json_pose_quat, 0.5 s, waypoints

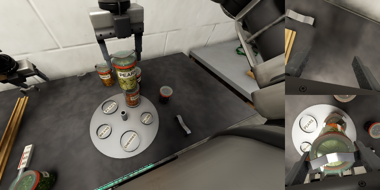R 383 -66 257, 0 -1 -100, 7 -100 1, 81. L 603 337 95, 36 6 -93, 17 -99 0, 78. Base. Head -20 52. Camera 111 -26 424, 58 -21 -78, -34 -94 0
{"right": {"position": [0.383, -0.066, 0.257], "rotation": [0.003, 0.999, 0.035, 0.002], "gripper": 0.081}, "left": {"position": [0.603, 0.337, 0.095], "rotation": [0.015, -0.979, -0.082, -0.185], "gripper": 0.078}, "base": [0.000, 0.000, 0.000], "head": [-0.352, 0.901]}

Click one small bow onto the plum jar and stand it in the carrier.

{"right": {"position": [0.397, 0.008, 0.254], "rotation": [-0.001, 0.976, 0.219, 0.002], "gripper": 0.071}, "left": {"position": [0.649, 0.428, 0.077], "rotation": [0.008, -0.978, -0.036, -0.206], "gripper": 0.079}}
